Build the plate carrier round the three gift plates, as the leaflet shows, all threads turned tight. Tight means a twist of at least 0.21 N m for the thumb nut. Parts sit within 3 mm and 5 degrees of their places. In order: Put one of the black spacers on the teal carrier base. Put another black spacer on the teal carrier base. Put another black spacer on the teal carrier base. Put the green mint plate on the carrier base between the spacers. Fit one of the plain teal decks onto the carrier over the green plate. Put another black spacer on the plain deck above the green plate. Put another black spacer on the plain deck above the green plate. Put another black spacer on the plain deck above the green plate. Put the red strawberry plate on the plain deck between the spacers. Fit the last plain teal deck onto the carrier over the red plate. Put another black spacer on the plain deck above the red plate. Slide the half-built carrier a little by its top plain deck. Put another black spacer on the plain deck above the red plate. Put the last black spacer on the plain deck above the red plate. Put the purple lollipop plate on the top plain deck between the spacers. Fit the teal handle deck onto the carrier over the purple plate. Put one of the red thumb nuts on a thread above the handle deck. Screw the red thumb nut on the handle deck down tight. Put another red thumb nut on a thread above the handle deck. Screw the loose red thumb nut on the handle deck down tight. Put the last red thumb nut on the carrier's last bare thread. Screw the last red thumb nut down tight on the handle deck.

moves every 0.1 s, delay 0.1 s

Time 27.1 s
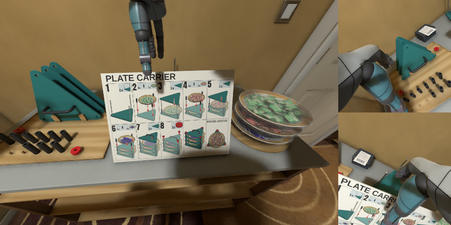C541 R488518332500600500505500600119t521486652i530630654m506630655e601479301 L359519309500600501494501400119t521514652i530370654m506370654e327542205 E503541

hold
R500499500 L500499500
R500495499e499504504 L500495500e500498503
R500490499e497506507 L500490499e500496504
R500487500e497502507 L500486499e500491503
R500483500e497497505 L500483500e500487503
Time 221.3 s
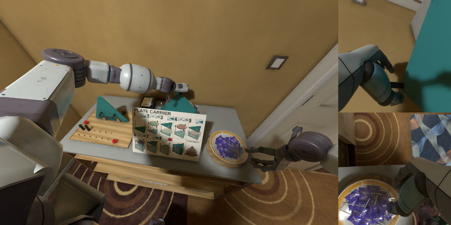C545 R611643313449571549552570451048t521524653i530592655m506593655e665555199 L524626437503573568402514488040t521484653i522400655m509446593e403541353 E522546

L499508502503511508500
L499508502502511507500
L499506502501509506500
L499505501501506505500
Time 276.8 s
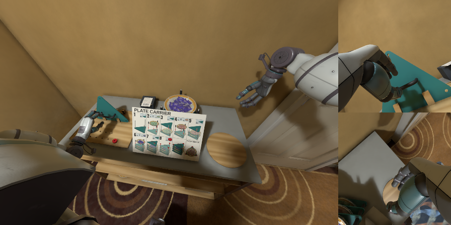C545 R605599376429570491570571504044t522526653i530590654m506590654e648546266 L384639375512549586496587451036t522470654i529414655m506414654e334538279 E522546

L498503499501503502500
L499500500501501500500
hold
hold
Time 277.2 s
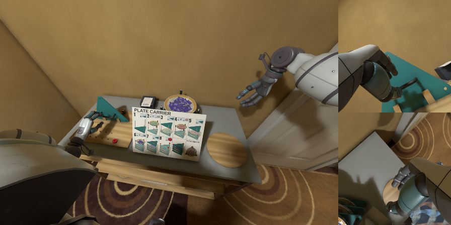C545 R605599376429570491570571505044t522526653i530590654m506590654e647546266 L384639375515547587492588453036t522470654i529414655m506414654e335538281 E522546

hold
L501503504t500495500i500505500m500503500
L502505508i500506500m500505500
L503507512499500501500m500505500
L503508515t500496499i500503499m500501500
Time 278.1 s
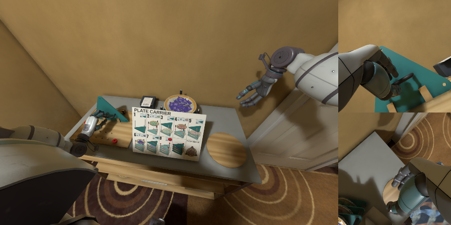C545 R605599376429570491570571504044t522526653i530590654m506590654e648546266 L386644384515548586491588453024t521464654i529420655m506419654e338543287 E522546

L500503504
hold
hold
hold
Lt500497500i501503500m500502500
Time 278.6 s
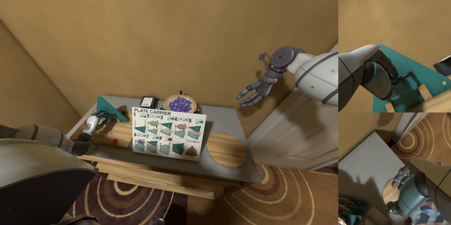C545 R605599376429570491570571505044t522526653i530590654m506590654e648546267 L386646386514548586491588453024t521464654i529420655m506420654e338544289 E522546

Lt500494500i501506500m500505500
Lt500494500i500506500
Lt500494500i500507500m500505500
Lt500494500i500507500m500505500
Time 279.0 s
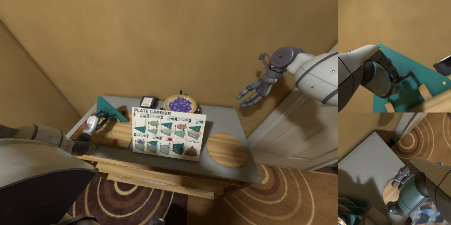C545 R605599376429570491570571504044t522526653i530590654m506590654e648546266 L386646386514548586491588453013t521459654i530426655m506424654e338544289 E522546

Lt500494499i500502499m500505500
Lt500499499m500505500
Lt500495498i500506498m500501499
Lt501492497i500509498m500501498
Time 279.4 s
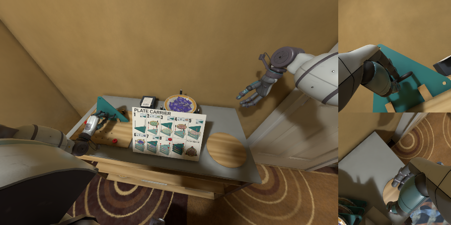C545 R605599376429570491570571504044t522526653i530590654m506590654e647546266 L386645386514548586491588453009t521457654i530427655m506428655e338544289 E522546

Lt501488497i499510498m500502498
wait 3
Lt501492498i500507498
Lt500497499i500502499m500501500
Lt500501500i500499500m500499500
hold
Lt500501500i500499500m500499500
Lt500501500m500499500
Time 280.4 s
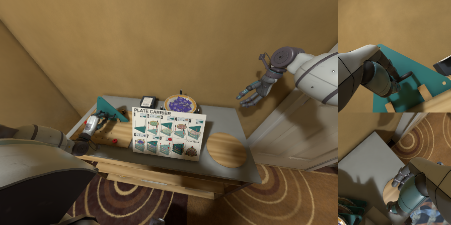C545 R605599376429570491570571504044t522526653i530590654m506590654e647546266 L386646386514548586491588453011t521458654i530427656m506426654e338544289 E522546

Lt500503500i500497500m500497500
Lt500505500i500493499m500494500
Li500494499m500495500
Li500497499m500498500
Lt501500500
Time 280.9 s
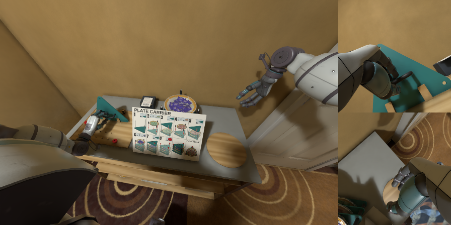C545 R605599376429570491570571505044t522526653i530590654m506590654e648546266 L386646386514548586491588453021t521463654i530421655m506421654e338544289 E522546

Li500501500m500501500
hold
L501500501
hold
L500500501
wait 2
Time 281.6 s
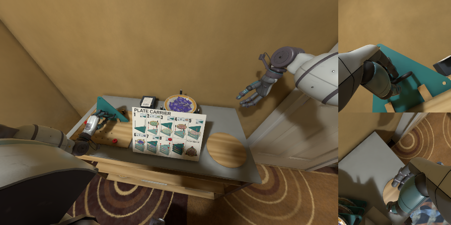C545 R605599376429570491570571504044t522526653i530590654m506590654e648546266 L386646386514548586491588453020t522462654i530421655m506422654e339544289 E522546

hold
Lt500495500i500504500m500503500
Lt500494500i500505500m500505500
Lt500494500i500506500
Lt500494500i500506500m500505500
Lt500499499i500506499m500505500
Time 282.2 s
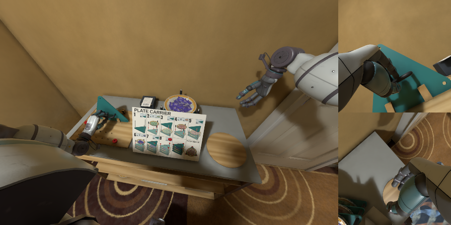C545 R605599376429570491570571504044t522526653i530590654m506590654e648546266 L386646386514548586491588453011t522457654i530426655m506426654e339544289 E522546

Lt500497499i500502499m500500499
L500501500t500493497i500504498m500500499
Lt501488497i500505498m500500499
Lt501489497m500502499
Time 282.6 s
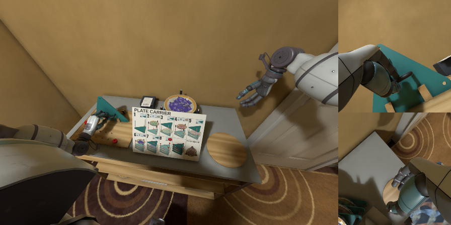C545 R605599376429570491570571504044t522526653i530590654m506590654e647546267 L386646386514548586491588453009t522457654i530428655m506427654e339544290 E522546

Li500506498
Lm500503499
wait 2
Lt501484495i499511496m501505498
Lt503475490i499517493m501508496
Lt503473489i499518493
Lt503473489i500518493m500508496
hold
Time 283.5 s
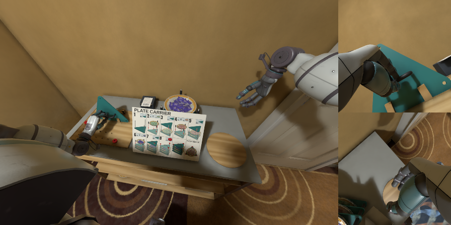C545 R605599376429570491570571504044t522526653i530590654m506590654e648546266 L386646386514548586491588453006t522454653i529428654m506428654e339544290 E522546

hold
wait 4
L500493500
L500486500
L500477500
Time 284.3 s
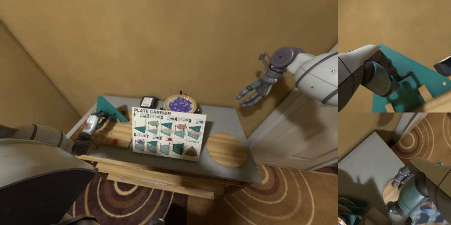C546 R605599376429570491570571504044t522526653i530590654m506590654e648546266 L386644386514548586491587452006t522454653i530428654m506428654e338544289 E522546

L500470500
L502465499
L504462499499501500500
L514462500496503500500e490480466
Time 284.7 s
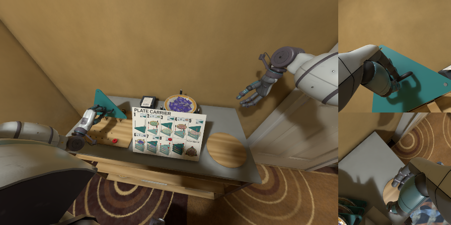C545 R605599376429570491570571504044t522526653i530590654m506590654e648546266 L386631386514549586491587452006t522454653i530428655m506427654e335537280 E522546

L525463501493505501500
L535465502491507502500
L540467501488508502500
L544469502487508502500
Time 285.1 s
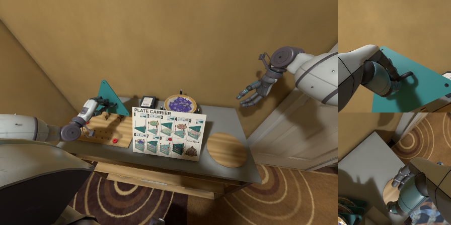C545 R605599376429570491570571505044t522526653i530590654m506590654e648546267 L398616387519559578485581443006t522454653i530428655m506427654e331529267 E522546

L544470502487508502500
L544473503488507502500
L542477504488505502500
L541481504488503502500
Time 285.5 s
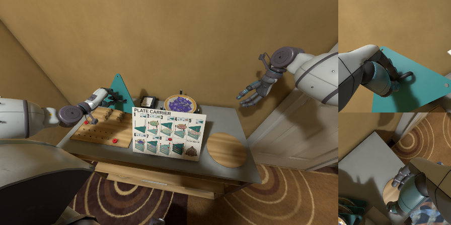C545 R605599376429570491570571505044t522526653i530590654m506590654e648546267 L417605387523574563476567430006t522454653i530428655m506427654e331524263 E522546

L539484504489502502500
L538487505489502502500
L537489505489501502500
L537490505489500503500
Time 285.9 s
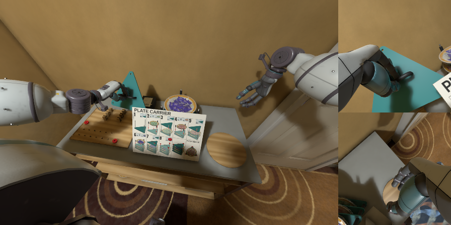C545 R605599376429570491570571504044t522526653i530590654m506590654e647546266 L434599388522585548472553420006t522454653i530428655m506427654e333521272 E522546

L538491506489499503500
L541491507487499503500
L544492507486498504500
L546494507486498504500
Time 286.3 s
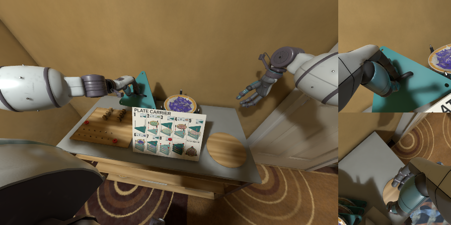C545 R605599376429570491570571505044t522526653i530590654m506590654e648546267 L451595391518593532471536411006t522454653i530428655m506427654e337529287 E522546

L547495508486498504500t503475490i499520492m501510496
L547496509486497505500e541552558
L547496509485497505500
L548496509485496505500
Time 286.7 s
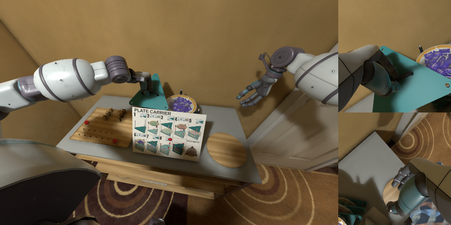C545 R605599376429570491570571504044t522526653i530590654m506590654e648546266 L471594393511599511473514405006t522454653i530428655m506427654e350552309 E522546

L551497510485496506500
L553498511484496506500
L554497512484496506500
L554497512484495506500
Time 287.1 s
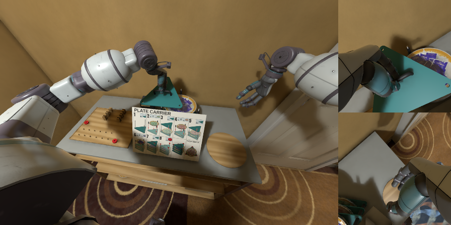C545 R605599376429570491570571504044t522526653i530590654m506590654e648546266 L493593396504599487478488403006t522454653i530428655m506427654e377566333 E522546

L554498511484495506500e574500539
L551501510485496506500
L544508509488497505500
L533515507491497504500
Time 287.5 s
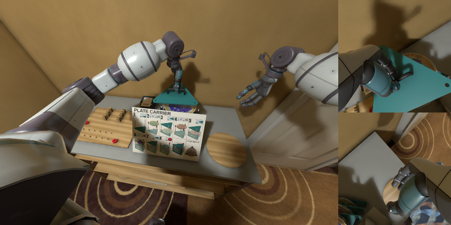C546 R605599376429570491570571505044t522526653i530590654m506590654e647546266 L515592399497593463485463408006t522454653i530428655m506427654e408568350 E522546

L517516504495498502500
L504512501
L498507500
hold
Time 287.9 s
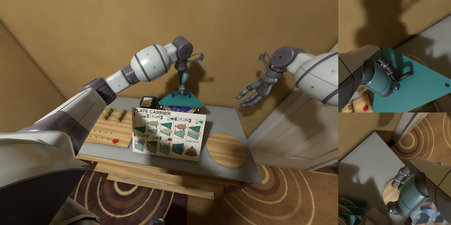C546 R605599376429570491570571504044t522526653i530590654m506590654e647546266 L522599400495590456488456411006t522454653i530428655m506427654e420570353 E522546

hold
hold
hold
hold
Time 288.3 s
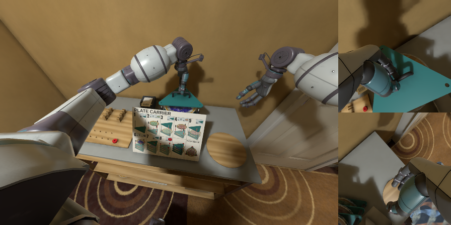C545 R605599376429570491570571504044t522526653i530590654m506590654e647546266 L521599401496590457488456411006t522454653i530428655m506427654e420570353 E522546

hold
hold
hold
hold
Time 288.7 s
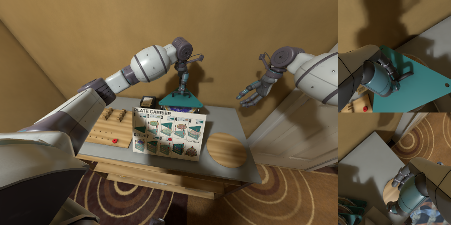C545 R605599376429570491570571505044t522526653i530590654m506590654e648546266 L521599401496590457488457411006t522454653i530428655m506427654e420570353 E522546

L500503500501500501500t504476491i499519492
L499505499502499502500t504478492i499518493m500509496
L499507498503499502500t503479493i499517494
L500506498t503480493i498516494
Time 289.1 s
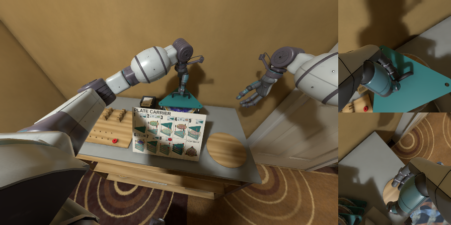C545 R605599376429570491570571504044t522526653i530590654m506590654e647546266 L521600400494591459490458410006t522454653i531428655m506427654e420571353 E522546

L500504499501500501500t503481493m500508496
Li499515494
Lm501507497
Lm501506497
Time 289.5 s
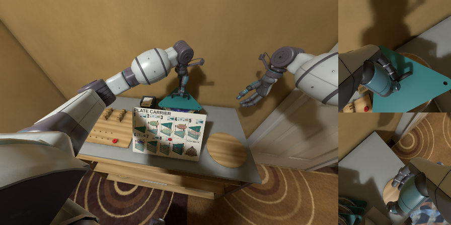C545 R605599376429570491570571505044t522526653i530590654m506590654e648546266 L521602400493591460491460409006t522455653i529428655m505428654e420571353 E522546

Li500514494
hold
L501499500t503481494
hold
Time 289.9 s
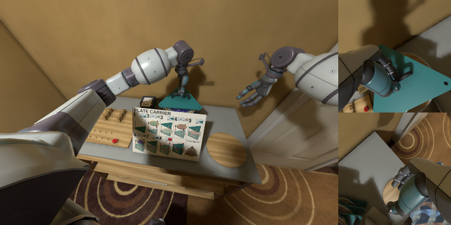C545 R605599376429570491570571504044t522526653i530590654m506590654e648546266 L521602400493591460491459409006t522455653i530428654m506427654e420571353 E522546

L501500500
hold
hold
hold
L500499500499500500500
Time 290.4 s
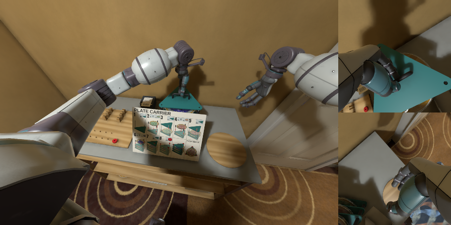C545 R605599376429570491570571504044t522526653i530590654m506590654e648546266 L521602400493591460491459409007t522455653i530428654m506428654e420571353 E522546

L500499500498500500500
L500499501496501501500
L499499501494501501500
L499500501495500501500
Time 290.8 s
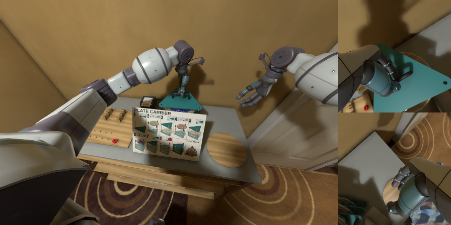C545 R605599376429570491570571505044t522526653i530590654m506590654e648546266 L521602400492589456490455411007t522455653i530429654m506428654e421571353 E522546

L500500501497500500500
L500499501
hold
hold
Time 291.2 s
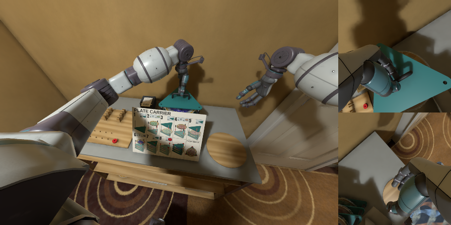C545 R605599376429570491570571504044t522526653i530590654m506590654e647546266 L521602400492587452490451413007t522455653i530429654m506428654e423571354 E522546

hold
L500500500499500500500
L500502501498500500500
L500504501497500501500
L500506501
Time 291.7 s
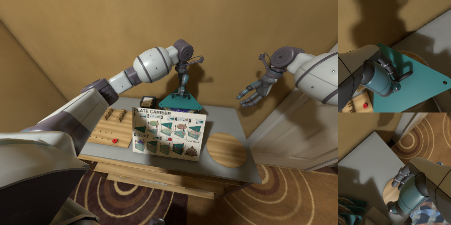C545 R605599376429570491570571504044t522526653i530590654m506590654e648546266 L521602401492587451490450414007t522455653i530429654m506428654e423571354 E522546

L500506500499500500500
L500505499
L500505500
L500505500
